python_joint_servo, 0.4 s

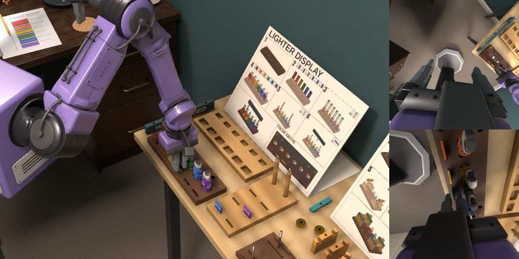R joints 140 7 -13 125 16 -17 -84, 384 -332 54, 0 0 -100, 90 -44 0, 14. L joints 151 -3 36 84 8 -84 66, 492 17 324, 0 0 -100, 4 -100 0, 94. Torso joints 741. Base. Camera -503 -968 1225, 60 40 -69, 55 -84 0
right.servo_j([2.446, 0.122, -0.223, 2.178, 0.275, -0.305, -1.474])
right.gripper.move(0.014)
left.servo_j([2.628, -0.048, 0.633, 1.467, 0.147, -1.464, 1.145])
left.gripper.move(0.094)
torso.move(0.741)
base.move(0.000, 0.000, 0.000)

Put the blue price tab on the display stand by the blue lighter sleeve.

right.servo_j([2.655, 0.254, -0.482, 2.256, 0.160, -0.398, -1.606])
left.servo_j([2.625, -0.051, 0.632, 1.463, 0.147, -1.466, 1.146])
